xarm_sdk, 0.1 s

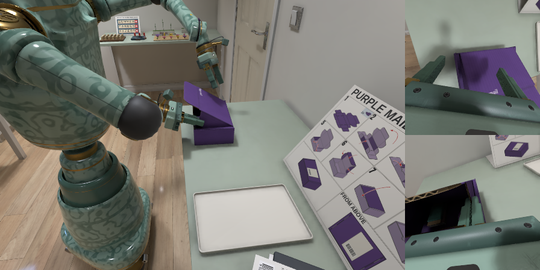R 483 -85 95, 95 -5 -32, -6 -100 -4, 2. L 571 101 160, 35 -35 -87, -37 -90 22, 106. Base. Camera 432 -745 505, 7 81 -58, 100 -9 -1
right.set_servo_cartesian([483.5, -85.1, 94.7, -172.6, -71.4, -10.6])
right.set_gripper_position(13)
left.set_servo_cartesian([571.3, 100.8, 160.1, 165.6, -26.3, -15.6])
left.set_gripper_position(821)
base.move(0.0, 0.0, 0.0)

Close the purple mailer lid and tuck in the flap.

right.set_servo_cartesian([483.4, -85.2, 94.9, -172.0, -71.5, -11.2])
right.set_gripper_position(0)
left.set_servo_cartesian([571.3, 63.2, 156.1, 162.6, -18.8, -19.4])
left.set_gripper_position(850)
base.move(-0.2, 0.2, 0.0)
